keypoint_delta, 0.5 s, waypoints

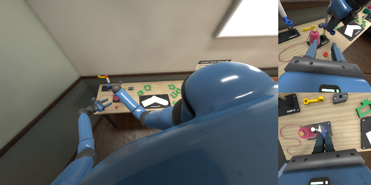R -177 777 493, -3 94 35, 100 1 6, 11. L -280 754 408, 60 42 68, 75 0 -66, 47. Base. Camera 895, 0 83 56, 100 0 0

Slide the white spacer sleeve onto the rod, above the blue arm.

R500501501477501497523501500 L500500500
